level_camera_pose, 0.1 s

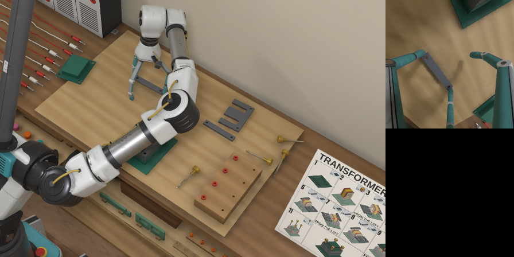R -78 1490 1267, -9 99 -14, -99 -8 8, 126, tips 0 -73 199, 53 31 200, -63 39 199. Base. Camera 2343, 5 80 59, 100 -6 0
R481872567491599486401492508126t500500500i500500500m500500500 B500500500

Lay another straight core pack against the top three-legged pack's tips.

R482859562492599485400492497111t500508501m509489501
